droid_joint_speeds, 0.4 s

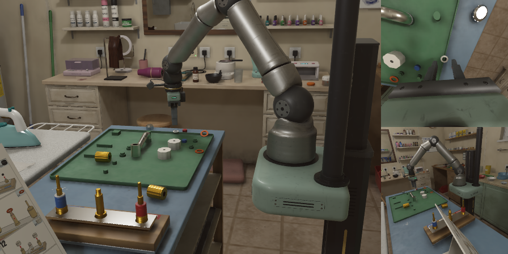R joints 34 33 4 101 -3 45 -48, 488 -269 61, 0 0 -100, 33 -95 0, 36. Torso joints 525. Base. Camera 48 1176 538, 24 -92 -32, -97 -24 -3

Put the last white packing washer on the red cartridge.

[0.00, 0.05, 0.00, 0.03, -0.01, -0.09, 0.00, 0.68, 0.000, 0.000, 0.000, 0.000]
